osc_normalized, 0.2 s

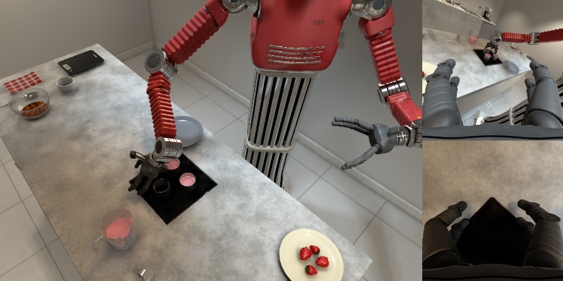R 461 -582 25, -1 -58 -82, -100 0 1, 90, tips 18 -53 147, 18 52 147, -18 54 146, -18 -55 146. L 466 111 274, 4 -98 -19, -91 -11 40, 126, tips 18 74 147, 18 -74 147, -18 -74 147, -18 74 147. Camera 1075 -281 936, -67 -2 -74, -4 100 1

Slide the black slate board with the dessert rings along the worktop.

[0.076, 0.221, 0.000, 0.000, 0.000, 0.000, -0.42, 0.000, 0.000, 0.000, 0.000, 0.000, 0.000, 0.000, 0.000, 0.000, 0.000, 0.010, 0.004, 0.000, 0.000, 0.000, 0.000, 0.000, 0.000, -1.00, 0.000, 0.000, 0.000, 0.000, 0.000, 0.000, 0.000, 0.000, 0.000, 0.000, 0.000, 0.000]
